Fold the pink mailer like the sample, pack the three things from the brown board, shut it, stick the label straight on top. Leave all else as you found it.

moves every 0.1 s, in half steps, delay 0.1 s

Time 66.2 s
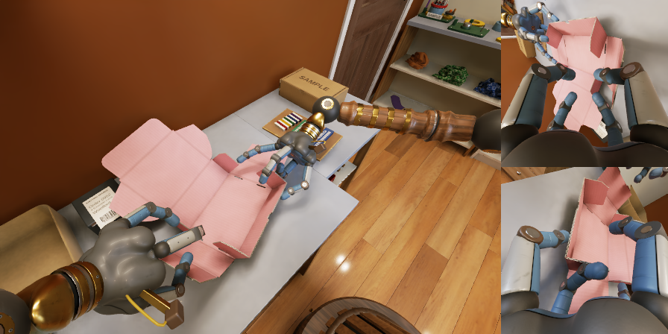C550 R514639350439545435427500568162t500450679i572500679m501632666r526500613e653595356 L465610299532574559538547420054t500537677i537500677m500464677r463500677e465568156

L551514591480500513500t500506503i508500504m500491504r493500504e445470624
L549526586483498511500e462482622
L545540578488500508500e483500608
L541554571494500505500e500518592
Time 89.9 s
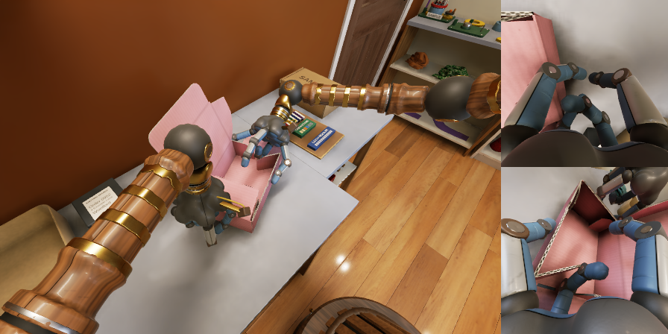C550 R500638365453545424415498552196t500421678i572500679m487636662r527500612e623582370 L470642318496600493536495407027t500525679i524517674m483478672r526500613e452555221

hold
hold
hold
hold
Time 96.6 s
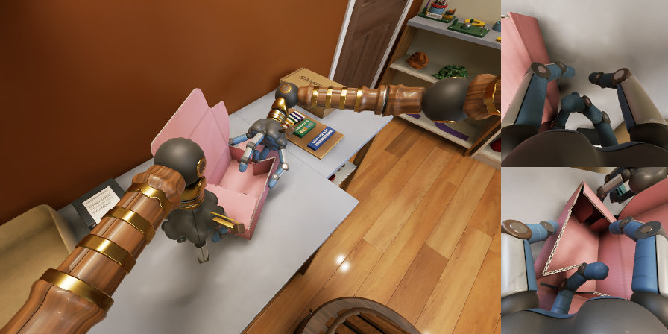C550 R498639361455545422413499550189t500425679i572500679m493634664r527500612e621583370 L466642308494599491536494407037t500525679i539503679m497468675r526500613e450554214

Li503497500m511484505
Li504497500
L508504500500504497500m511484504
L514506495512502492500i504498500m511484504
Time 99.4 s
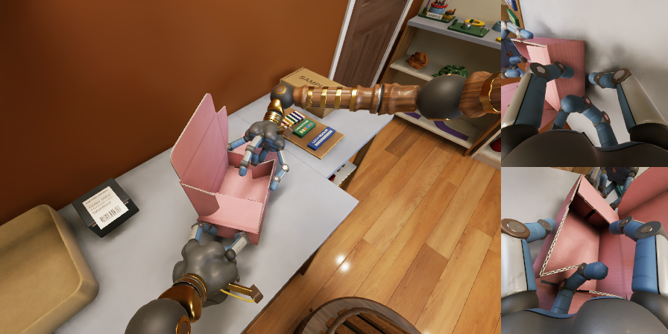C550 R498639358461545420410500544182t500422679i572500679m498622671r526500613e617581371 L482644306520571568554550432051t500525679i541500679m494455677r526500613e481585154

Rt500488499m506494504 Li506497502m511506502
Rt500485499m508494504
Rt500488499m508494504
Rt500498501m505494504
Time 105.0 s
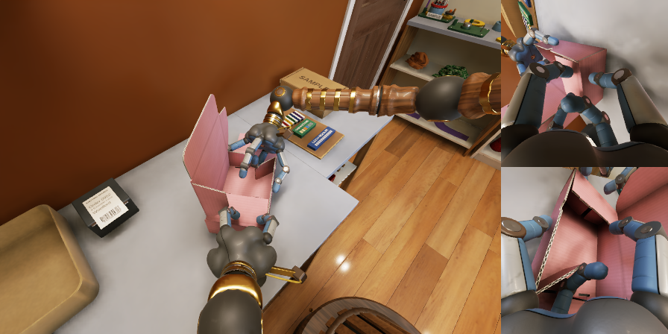C550 R498641358461545420410500544193t500414678i572500679m495627669r526500613e616582370 L496633312503568573555559442047t500525679i542500679m500458679r526500613e498599155

L501502510474496505500m501499500
L501502507474496505500m501497500
L500504506473496506500i500501499m501497501
L498506507473496506500m500496501
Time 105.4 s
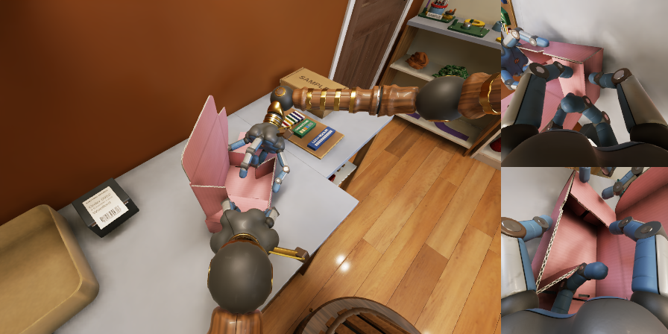C550 R498641358461545420410499544193t500414678i572500679m495627669r526500613e617582370 L496634314500581558555549432048t500525679i542499679m501458678r526500613e494602170

L498506507474498505500m499497502
L495506507474498505500i500502501m498499502
L494508505477496505500i500502502m498501501
L494508505477496505500
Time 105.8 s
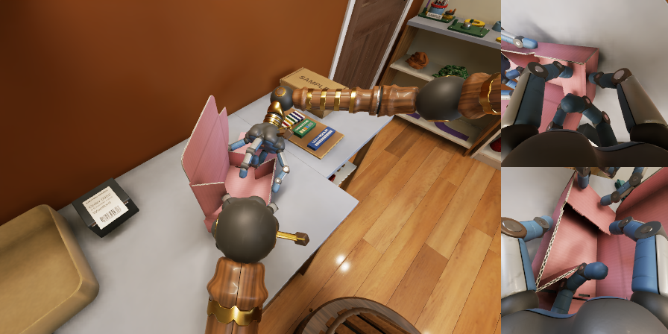C550 R498641358461545420410499544192t500416678i572500679m495627669r526500613e617582370 L495635315496591542555537425050t500525679i543500678m500455680r526500613e488602184

L496506504477498505500
L496506504477498505500
L494506505477498505500
hold
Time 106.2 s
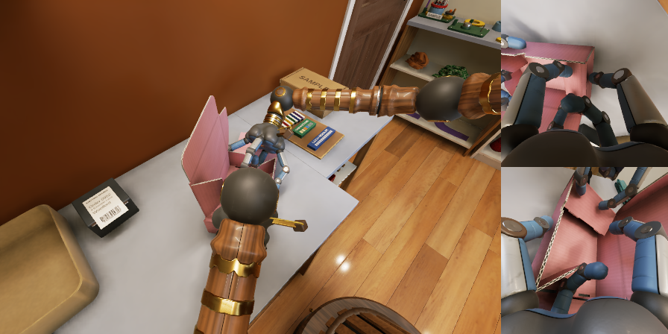C550 R498641358461545420410499544191t500416678i572500679m495626669r526500613e617582370 L494636315493596527556526422049t500525679i544500680m499457680r526500613e484599196

L497504500494500503500
hold
L500502497
hold
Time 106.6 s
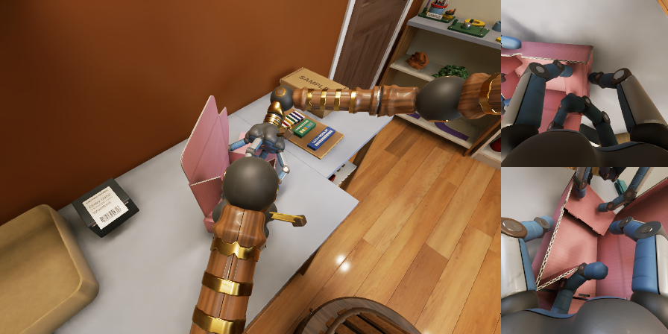C550 R498641358461545420410500544191t500416678i572500679m495626669r526500613e617582370 L493636316492597523556523421049t500525679i544500680m499457680r526500613e482598201

L497504500494500503500
L491506502484500504500
L488506505479502503500
L487506507477502505500
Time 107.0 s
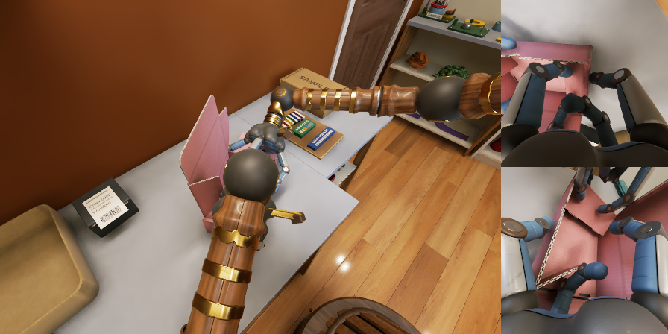C550 R498641358460545420410500544190t500417678i572500679m495626669r526500613e617582370 L492637316490598516556519419049t500525679i544500680m499457680r526500613e480597205

L487510507477500505500t500499500i497500498m502501497e474468557
L490512507480500505500t500498500i496499497m503500498e471464551
L491514505484500504500t500496500i495499497m504499498e474466546
L494516503484498504500t500495499i494500498m503499499e480470540
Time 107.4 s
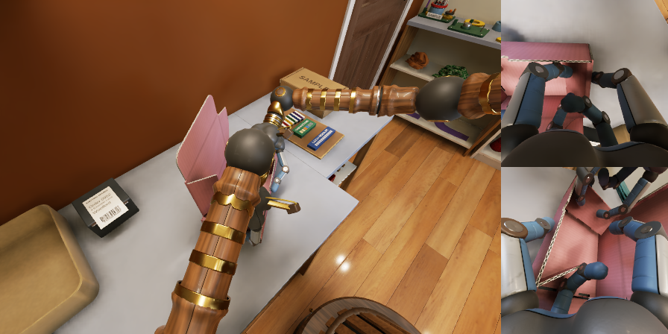C550 R498641358460545420410500544189t500418678i572500679m495626669r526500613e617582370 L490639317488599501556508417048t500526680i543499678m501458678r526500613e475590216

L496520501486498502500t500494498i495501499m500499500e484470539
L496520504486498502500t500494497i497503501m497500501e486472538
L497516503489500502500e490478531
Le494488517
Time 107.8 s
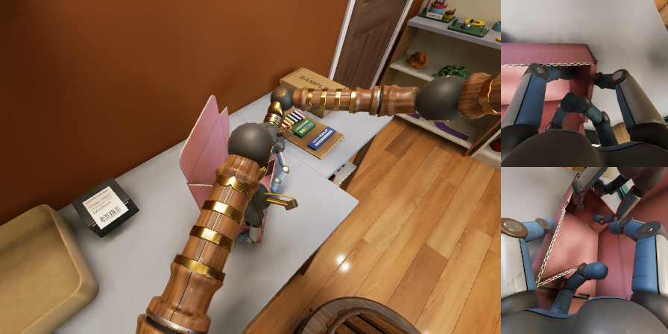C550 R498641358460545420410500544189t500418678i572500679m495626669r526500613e617582370 L490642317486598490557500418047t500524679i539499678m501457678r526500613e472584224

Lt500501499i504501501
L499506499500500500500t500502499i508502502
Lt500503499i510502502
L501504499t500492501i493502501m500507501
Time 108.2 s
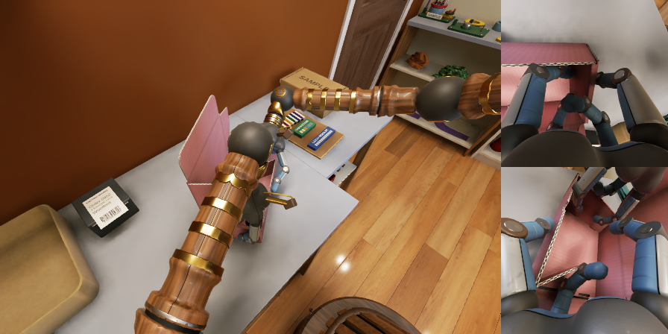C550 R498641358460545420410500544189t500418678i572500679m494626669r526500613e617582370 L489643317486598489557499418049t500526679i543499679m500457679r526500613e471583225

Lt500490501i492501501
Li490502500m500507501
Lt500494499i495502500m500507501
Li498502501m499507501
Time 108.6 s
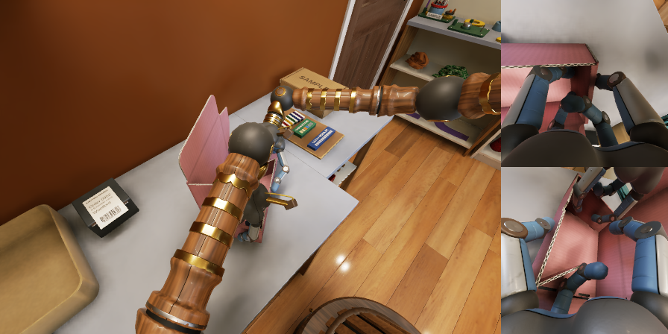C550 R498641358461545420410500544189t500418678i572500679m495626669r526500613e617582370 L490643317486598489557499418040t500522682i539500681m500463680r526500613e471583225

Lm499507501
Li496500500m499507500
Lm498507501
hold
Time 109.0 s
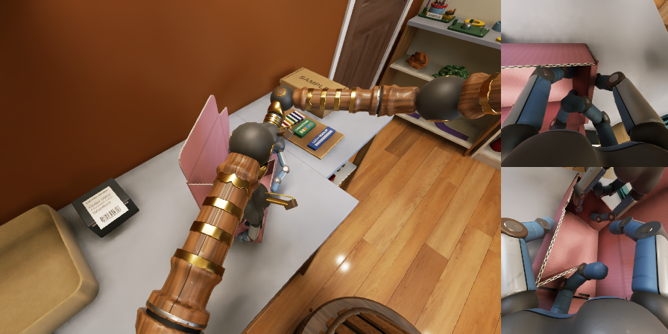C550 R498641358461545420410500544189t500418678i572500679m495626669r526500613e617582370 L490643317485598489557499418036t500522682i536501682m500466683r526500613e471583225

hold
Lm499514495
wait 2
L500498500m498511496e493490507
L500494500e486480508
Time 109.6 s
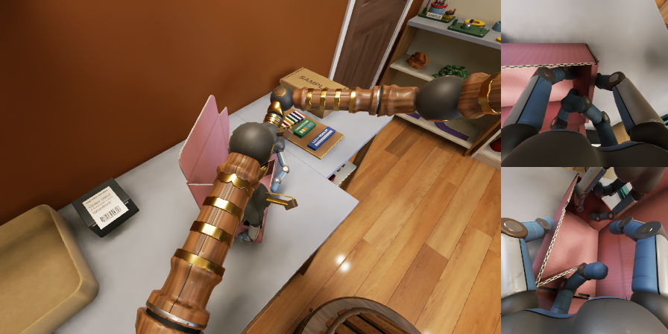C550 R498641358461545420410500544189t500418678i572500679m495626669r526500613e617582370 L489643318485598489556499417034t500523682i534501681m502469683r526500613e471583225

L499490499m497508497e484476509
L499488499e484476509
Le490484507
L500496500
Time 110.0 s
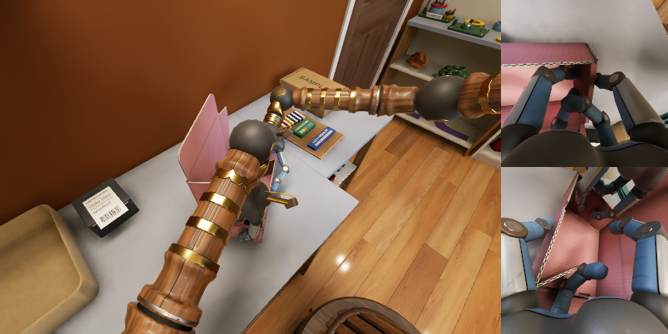C550 R498641358461545420410500544189t500418678i572500679m495626669r526500613e617582370 L490641317485598489556499417033t500523683i534501681m502471683r526500613e468579226

hold
L499498499
Lt500485496i490499498m498509496
Lt500488498i492499500m498512496
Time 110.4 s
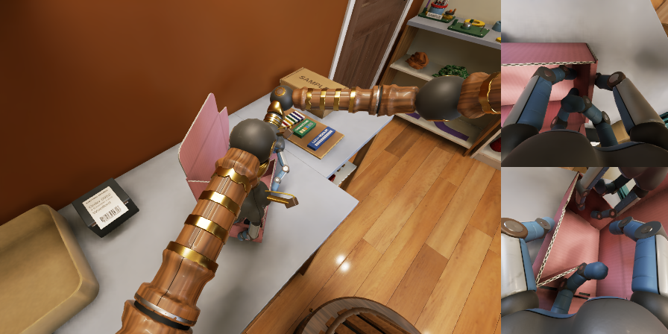C550 R498641358461545420410500544189t500418678i572500679m495626669r526500613e616582370 L490641317485598489556499417032t500523683i534501681m502471683r526500613e467578226

Lt500489499i492499500
Lt500484495i493501500
Lt500476489i491502499
Lt500470483i490503498
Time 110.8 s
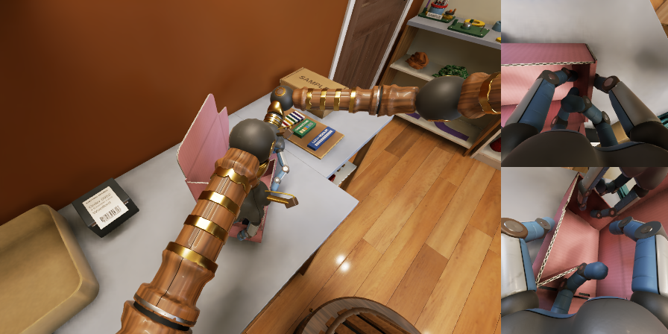C550 R498641358460545420410500544189t500419678i572500679m495627669r526500613e617582370 L490641317485598489556499417029t500521685i529498683m503473683r526500613e467578226

Lt500470482
hold
hold
hold
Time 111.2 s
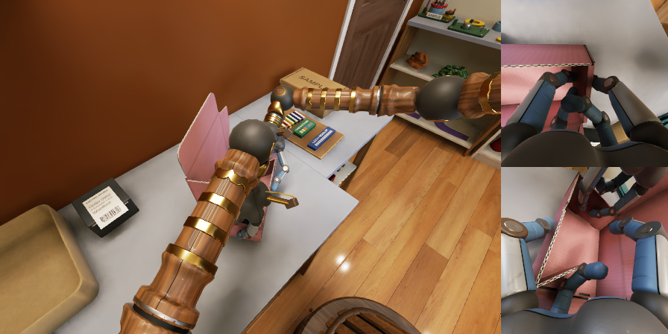C550 R498641358460545420411500545189t500419678i572500679m494627668r526500613e617582370 L490641317485598490556500417026t500517683i529495684m505472683r526500613e467579226

hold
L499494501e494488514
L499490501e487478515
L499488501e484472518
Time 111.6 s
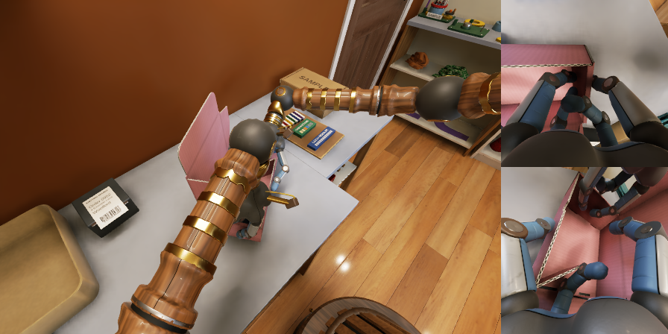C550 R498641359460545420411500545189t500419678i572500679m494627668r526500613e617582370 L490640317485598490556500417026t500517683i529495684m505472683r526500613e467578226

L497488503e485474516
L499490501e492484512
Le498492510
hold
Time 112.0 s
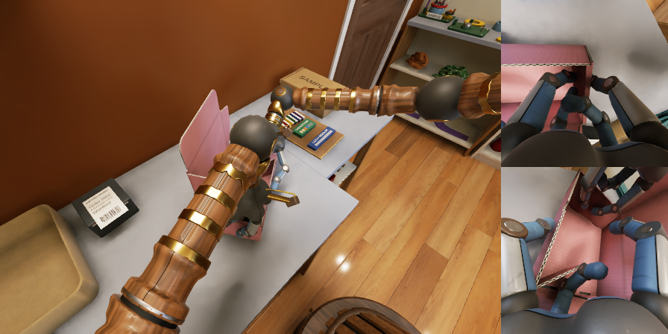C550 R498641359460544420411501545189t500419678i572500679m494628668r526500613e617582370 L490638317485598489556500417025t500517683i528495684m505472683r526500613e464574227

hold
Lt500488492i488505496m495512496
Lt500485490i485505494m495514495
Lt500481488
Lt500473483m495511496
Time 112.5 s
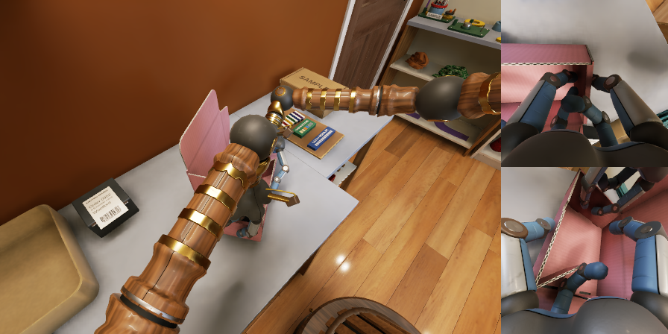C550 R498641358460544420411501545189t500419678i572500679m494628668r526500613e617582370 L490638317485598489556500417026t500519683i528496684m505474683r526500613e464574227

Lt500471482
Lt500471481
hold
hold
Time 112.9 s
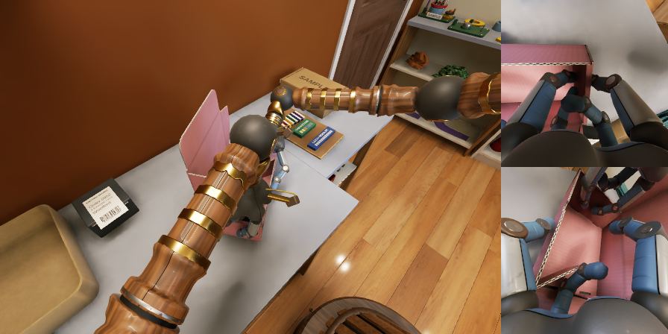C550 R498641358460545420411501545189t500419678i572500679m494628668r526500613e617582370 L490638317485598489556500417025t500518682i528496684m505473683r526500613e464573227

hold
L497498503e494488511
L497496503e491480514
Le494484511
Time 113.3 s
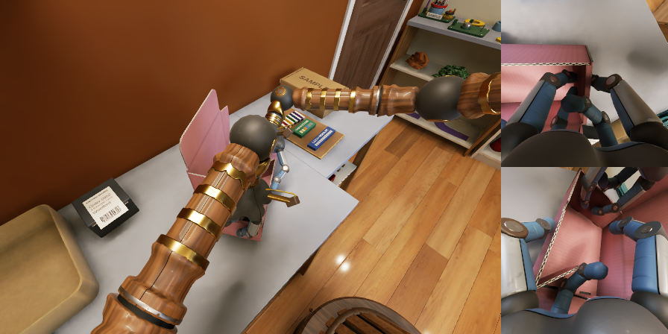C550 R498641359460545420411501545189t500419678i572500679m494628668r526500613e617582370 L490638317485598490556500417025t500518682i528496684m505473683r526500613e463573227

hold
hold
Lt500489496i490504496m495510496
Lt500483493i485504494m495514494
hold
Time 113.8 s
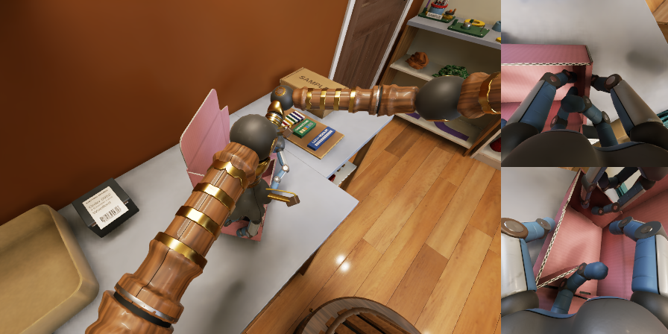C550 R498641359460544420411501545189t500419678i572500679m494628668r526500613e616582370 L490638317485598490556500417025t500518682i528496684m505473683r526500613e462571227

Lt500478490m495513495
Lt500474486
Lt500471482i486504495
Lt500470481i487505495m495513495
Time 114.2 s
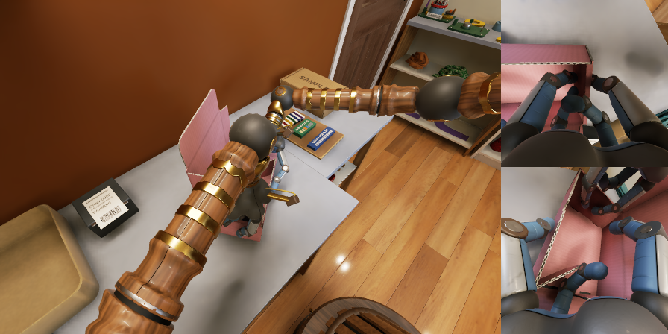C550 R498641359460545420411501545189t500419678i572500679m494628668r526500613e617582370 L490638317485598489556499417025t500518683i527496683m505473683r526500613e462571228

hold
L499498501
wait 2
Lt500490495i491505496m495510496
Lt500484490i484505493m495515494
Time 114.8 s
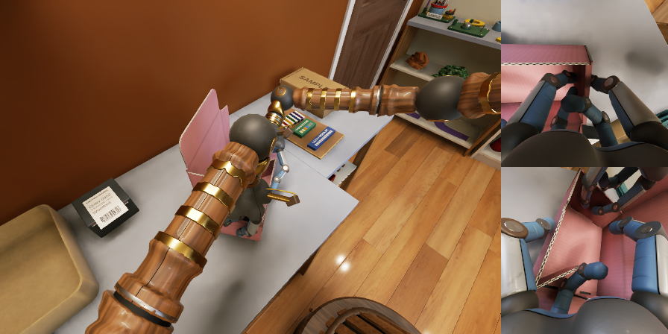C550 R498641359460545420411501545189t500419678i572500679m494628668r526500613e617582370 L490638317485598489556500417024t500517683i527495684m505473683r526500613e462571227

Lt500480488
Lt500475485i485504494m495513495
Lt500471482
Lt500471481
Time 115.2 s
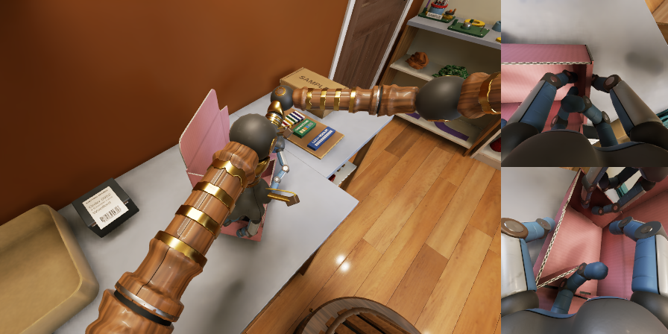C550 R498641358460545420411501545189t500419678i572500679m494628668r526500613e617582370 L490638317485598489556499417025t500518683i527496683m505474683r526500613e462571228

Lt500471481
hold
hold
Lt500486494i486505495
Lt500479490i485505494m495515494
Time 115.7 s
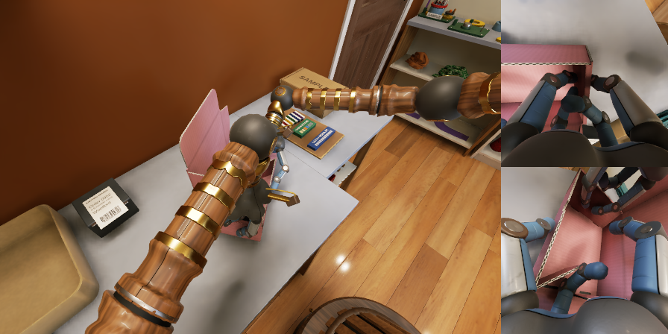C550 R498641359460545420411501545189t500419678i572500679m494628668r526500613e617582370 L490638317485598489556500417024t500517682i527495683m505473683r526500613e462571227

Lt500478489
Lt500474486
Lt500471482m495514495
Lt500471481
